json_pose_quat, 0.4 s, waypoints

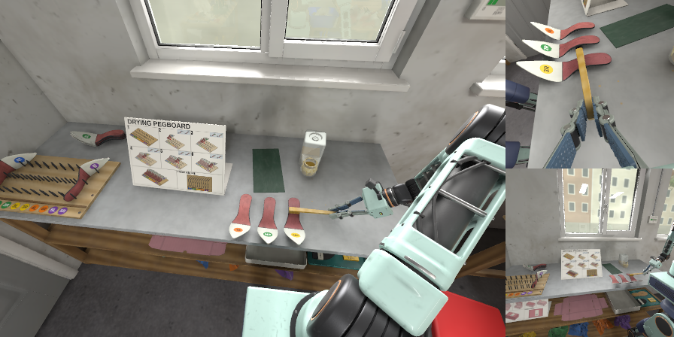R 423 -131 48, 1 73 -68, 100 -1 1, 13. Base. Head 6 49. Camera -2 143 757, 66 7 -75, 10 -99 0
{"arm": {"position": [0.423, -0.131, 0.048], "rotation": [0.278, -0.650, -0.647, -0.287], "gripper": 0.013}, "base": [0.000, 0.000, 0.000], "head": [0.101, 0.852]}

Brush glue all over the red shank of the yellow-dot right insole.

{"arm": {"position": [0.470, -0.132, 0.042], "rotation": [0.337, -0.677, -0.616, -0.220], "gripper": 0.009}, "head": [0.098, 0.850]}
